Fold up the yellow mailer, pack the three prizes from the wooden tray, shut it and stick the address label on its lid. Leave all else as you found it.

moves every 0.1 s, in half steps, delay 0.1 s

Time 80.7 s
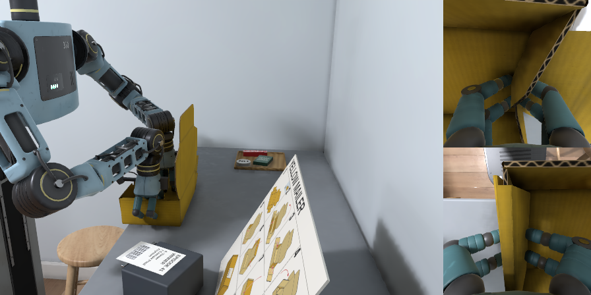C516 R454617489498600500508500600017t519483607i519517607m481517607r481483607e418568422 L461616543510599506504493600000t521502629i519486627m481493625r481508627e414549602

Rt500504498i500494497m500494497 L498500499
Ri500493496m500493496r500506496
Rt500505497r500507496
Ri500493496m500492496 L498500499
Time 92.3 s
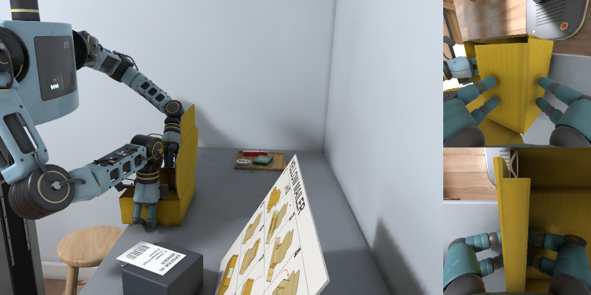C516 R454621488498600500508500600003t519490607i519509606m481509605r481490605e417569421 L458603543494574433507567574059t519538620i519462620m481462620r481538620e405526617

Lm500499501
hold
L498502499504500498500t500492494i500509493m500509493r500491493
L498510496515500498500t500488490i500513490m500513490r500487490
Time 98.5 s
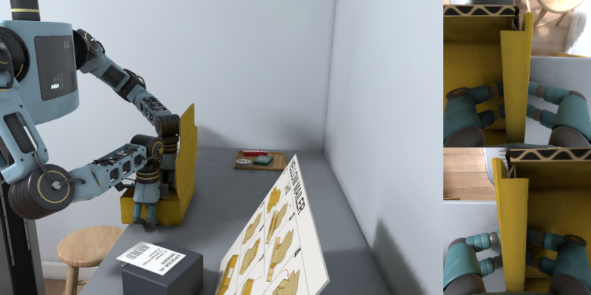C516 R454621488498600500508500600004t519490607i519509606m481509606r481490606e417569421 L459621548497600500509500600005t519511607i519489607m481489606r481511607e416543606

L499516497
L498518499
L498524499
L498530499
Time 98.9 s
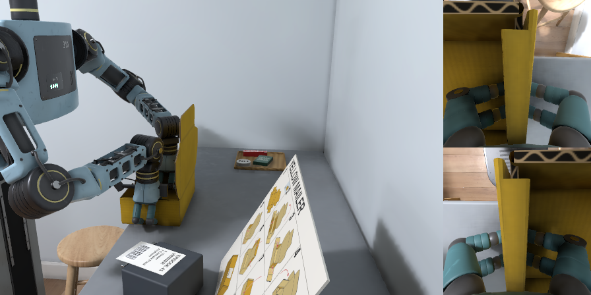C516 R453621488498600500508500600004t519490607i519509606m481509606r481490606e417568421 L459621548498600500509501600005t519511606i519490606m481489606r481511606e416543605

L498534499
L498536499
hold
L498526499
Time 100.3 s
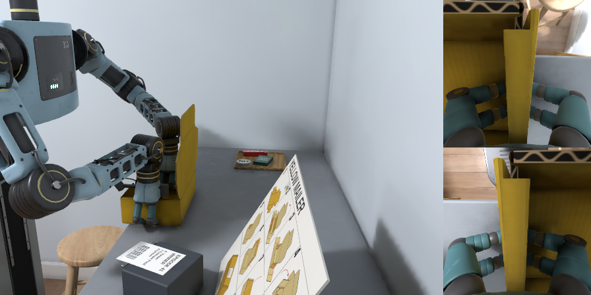C516 R455621488498600500509500600004t519490607i519509606m481509606r481490606e418568421 L460621547498600500509500600005t519511607i519489607m481489606r481511607e417544604

R578494485500508500500 L593496481500510500500
R589496483501510498500 L608496479500510500500
R597496481501512498500 L618498475501510498500
R597498481501512498500 L622498475501512498500
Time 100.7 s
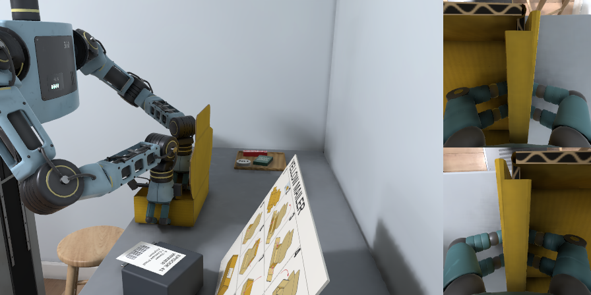C516 R465620486497600500513501599004t519490607i519509606m481509606r481490606e422566423 L472621545497600500513501599005t519511607i519489607m481489606r481511607e423547599

R600498480501512498500 L623496474501512498500
R596496483501510498500 L618496475501512498500
R570496487501508498500 L586496481
hold
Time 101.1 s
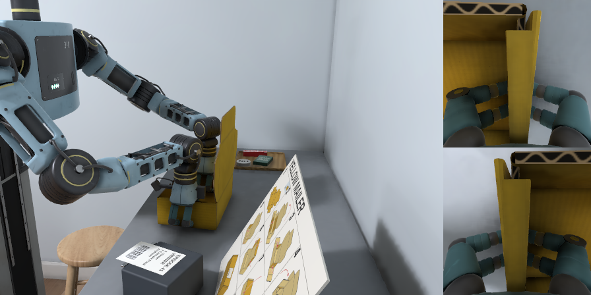C516 R480620483497600500519501598004t519490607i519509606m481509606r481490606e429562427 L492621542497600500519501598005t519511607i519489607m481489607r481511607e434549587

hold
hold
R500498500 L499498497
hold
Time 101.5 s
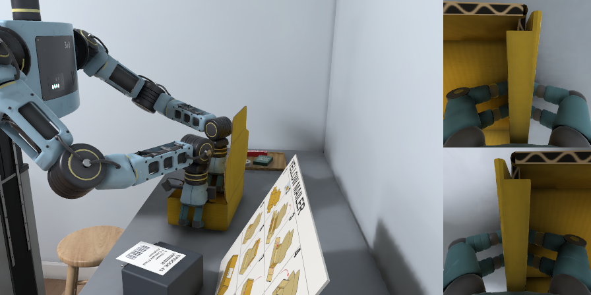C516 R485620482497600500521500598004t519490607i519509606m481509606r481490606e431561429 L498621541497600500521500598005t519511607i519489607m481489607r481511607e438548583

hold
hold
B506500502
B516501506
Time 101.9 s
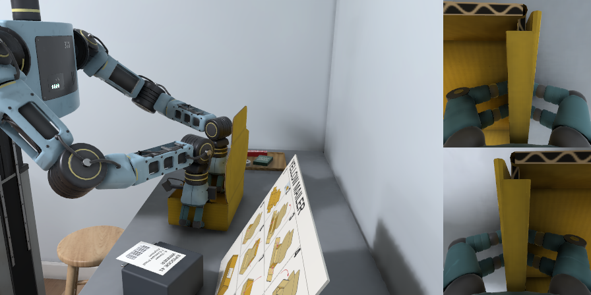C516 R486620482498600500521500598004t519490607i519509606m481509606r481490606e432561429 L498621541497600500521500598005t519511607i519489607m481489606r481511607e438548583

B528503511
B538504515
B545504518
B549504519
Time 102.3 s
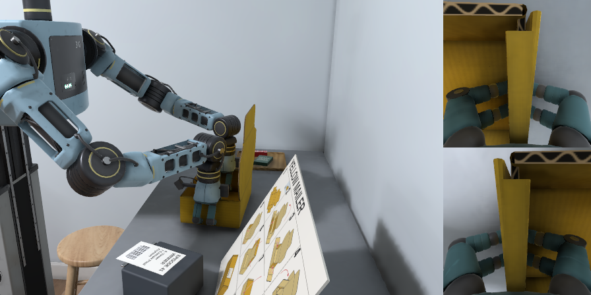C516 R496620486498600500518500598004t519490607i519509606m481509606r481490606e444560431 L507620545498600500518500598005t519511607i519489607m481489606r481511607e446548585

B550505520
Rr500512489 B549505519
B544504517
B536503514
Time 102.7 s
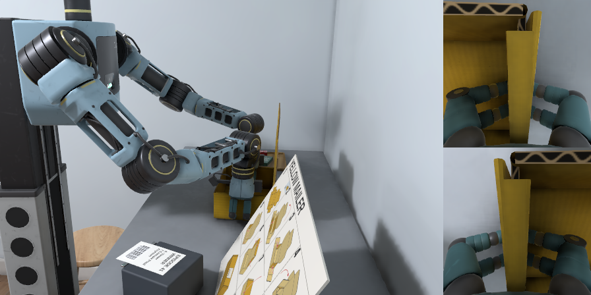C516 R521620496498600500512500599004t519490607i519509606m481509606r481490606e474561438 L528621555497600500512500599005t519511607i519489607m481489606r481511607e465548592

B526502511
B516501507
hold
hold
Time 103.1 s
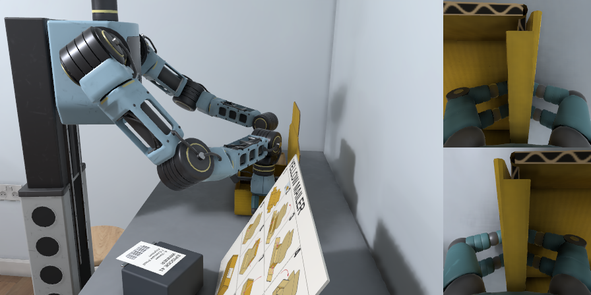C516 R531620500497600500509500600004t519490607i519509606m481509606r481490606e483561440 L536621560497600500509500600005t519511607i519489607m481489606r481511607e471548595

hold
hold
hold
hold
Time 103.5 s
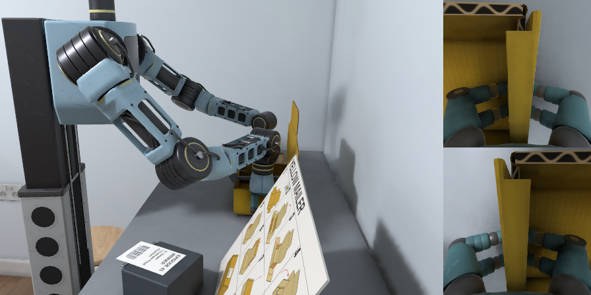C516 R530620500498600500509500600004t519490607i519509606m481509606r481490606e483561441 L535620560498600500509500600005t519511607i519489607m481489607r481511607e471548594

hold
hold
Rt500506497i500491493m500490492r500511490 Lt500499500m500502499
R496500500t500502499i500496497m500496497r500505496 L497500498i500501500m500501500r500499500
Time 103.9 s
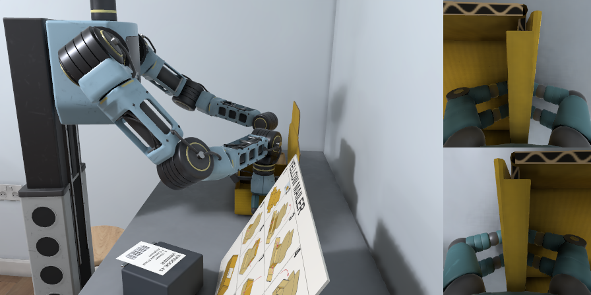C516 R530620500498600500509500600004t519490607i519509606m481509606r481490606e483561441 L536621560497600500509500600005t519511607i519489607m481489606r481511607e471548594

R497502501t500499500i500501500m500501500r500499500 L498502496t500501500i500499500m500499500r500501500
Rt500497500i500503500m500503500r500497500 Lt500503500i500497500m500497500r500503500
R498502499t500496500i500504500m500504500r500496500 L497502498t500505500i500495500m500495500r500505500
R498502499t500490500i500511501m500511501r500490501 L497498498t500510500i500490500m500490500r500510500
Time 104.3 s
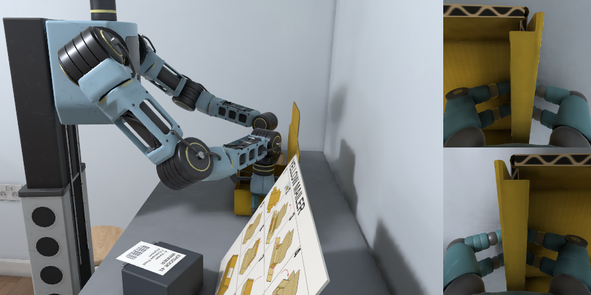C516 R530620500498600500509500600007t519487608i519511607m481511607r481487606e483561441 L536621560497600500509500600008t519513608i519488608m481488607r481513607e471549594

R497502498t500490501r500488502 L497482501t500509501i500491501m500491501r500510501
R497502498t500493501i500508502m500508502r500493502 L497460501r500507501
R497502498 L498434503t500502501m500497501r500503501
R498502499i500502501m500502501r500500501 L496412507501500498500i500498501m500498501
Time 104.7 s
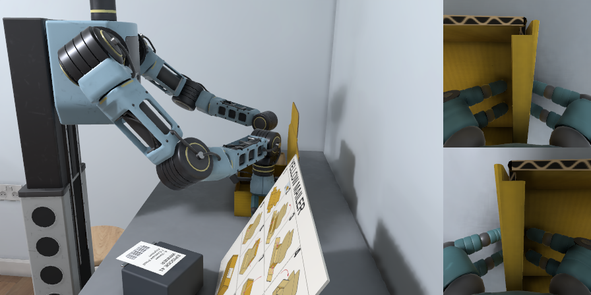C516 R530621500498600500509500600027t519477609i519521608m481521608r481477608e483561441 L536619560498600500509500600027t519522608i519479608m481479608r481522608e471548595

R498502499 L496396514499498497500m500499501
R498500499 L494388520499494497500
R498482499 L496398533499484497500
R498458496 L499416547501472498500
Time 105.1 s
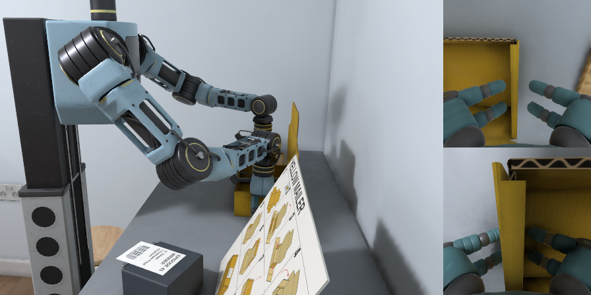C516 R530621500498600500509500600029t519477609i519522609m481522609r481477609e483561441 L535604561499600500508500600029t519523609i519477609m481477609r481523609e470544600

R497426493501500498500 L503444563501456498500
R495404490 L506466577500444500500
R492386483500496496500 L505480586500436500500
R488382474500490496500 L506488591500432500500
